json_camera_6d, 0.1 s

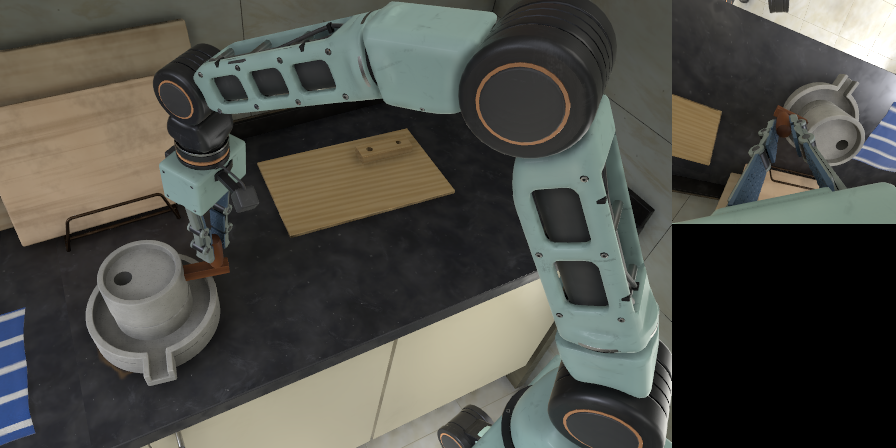R -182 27 786, -12 63 77, -50 63 -59, 22. Base. Camera 771, 4 -67 -74
{"arm": {"position": [-0.182, 0.027, 0.786], "rotation": [0.858, 0.454, -0.241, -0.501, 0.632, -0.591], "gripper": 0.022}, "base": [0.000, 0.000, 0.000]}

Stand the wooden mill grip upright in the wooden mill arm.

{"arm": {"position": [-0.182, 0.029, 0.785], "rotation": [0.859, 0.448, -0.246, -0.499, 0.630, -0.595], "gripper": 0.011}, "base": [0.000, 0.000, 0.000]}
